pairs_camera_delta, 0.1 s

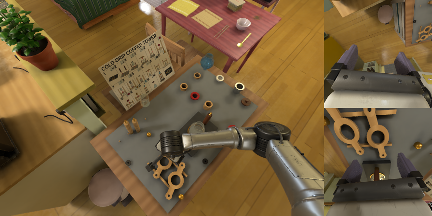R 31 197 690, 0 45 89, -79 -54 27, 90. L -525 141 230, 0 45 89, 97 -23 12, 94. Base. Head -15 63. Camera 839, 0 -45 -89

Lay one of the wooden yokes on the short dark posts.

R: position x=-18 y=+31 z=+26 rotation rx=-0.4 ry=-2.6 rz=-5.1 | L: position x=+0 y=+0 z=+0 rotation rx=+0.1 ry=+0.1 rz=+0.0 | base forward=+0 left=+0 turn_left=+0.0 | head pan=+0.2 tilt=+0.0
